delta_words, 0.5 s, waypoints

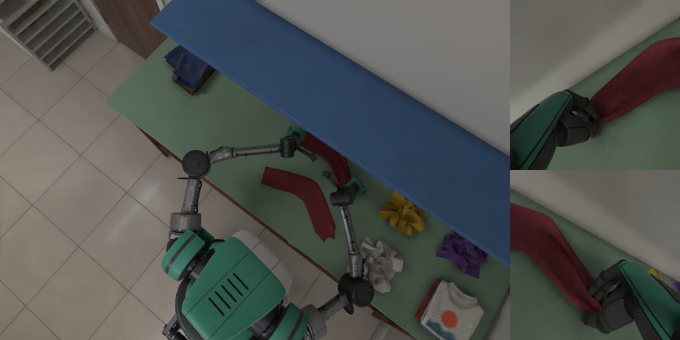R 380 1202 257, 3 100 2, 82 -3 57, 24, tips 15 21 125, 21 62 125, 5 60 126, -13 54 122, -27 63 110. L 176 1203 456, 0 100 1, -46 1 -89, 0, tips 16 -58 120, 22 -70 125, 4 -67 124, -13 -65 122, -28 -68 109. Base. Camera 1219, 0 96 27, 100 0 0

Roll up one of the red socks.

R right 2 down 5 away 1 tipaway 0 close 24t500514500i500490500m499489500r500493500l500488500 L down 2 away 1 tipaway 0 open 1t505474482i498521494m500507497r500499500l500499500 B500500500
